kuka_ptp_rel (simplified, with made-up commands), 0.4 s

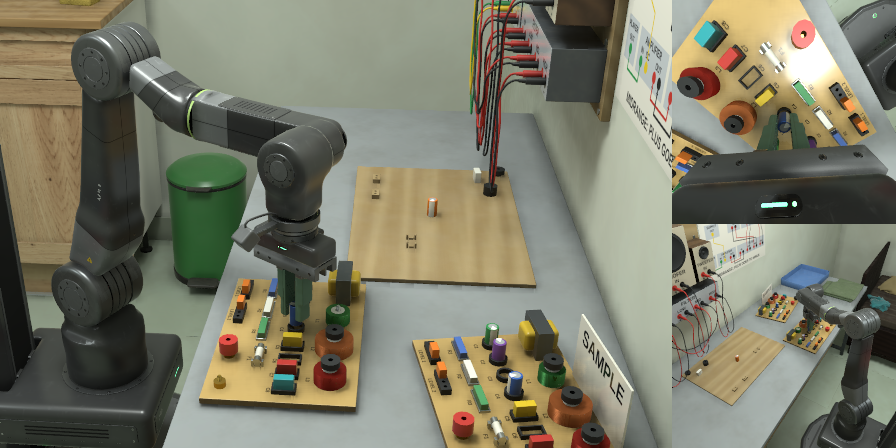R joints 27 20 71 0 89 98, 440 -267 50, 0 0 -100, -82 57 0, 17. Torso joints 91. Base. Camera 565 -1333 735, -6 89 -46, 100 7 1

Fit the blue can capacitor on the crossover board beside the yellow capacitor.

PTP_REL {A1 -0.11, A2 0.12, A3 0.37, A4 0.02, A5 -0.44, A6 -0.39}
GRIP(11.4)
